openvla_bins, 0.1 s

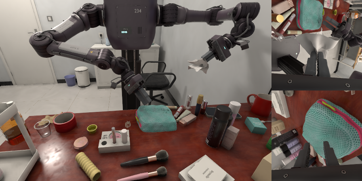R 50 50 628, 60 80 -6, -41 37 84, 28. L 303 -132 633, -76 61 22, -64 -65 -40, 3. Base. Camera 428, -1 -89 -45

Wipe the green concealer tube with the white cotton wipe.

140 127 138 150 138 133 64 128 128 128 128 128 128 13 128 128 128
